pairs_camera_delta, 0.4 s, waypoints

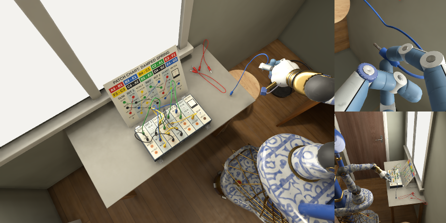R 380 -172 767, -15 -43 89, -14 -88 -45, 15, tips 0 28 102, 9 -2 142, -10 -1 142. Base. Camera 995, 1 -37 -93

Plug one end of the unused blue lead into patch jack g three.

position x=-59 y=+46 z=+65 rotation rx=-0.5 ry=-0.1 rz=+0.1 grip=+5 thumb thumb_x=+0 thumb_y=+0 thumb_z=+0 index index_x=-23 index_y=+0 index_z=-14 middle middle_x=+23 middle_y=-2 middle_z=-14 | base forward=+0 left=+1 turn_left=+0.0
